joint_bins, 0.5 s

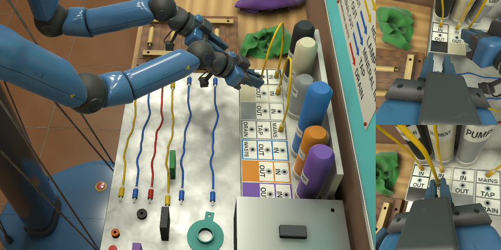R joints -36 26 62 -22 -42 29, 654 133 99, 73 23 -64, 30 -95 0, 12. L joints 3 -8 112 6 -54 -7, 550 221 129, 76 -4 -65, -6 -100 0, 24. Torso joints 786. Base. Camera 528 -812 1111, -5 61 -79, 100 6 -2

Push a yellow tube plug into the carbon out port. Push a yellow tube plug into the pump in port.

127 130 124 127 130 130 0 128 127 130 128 127 128 65 128 128 128 128
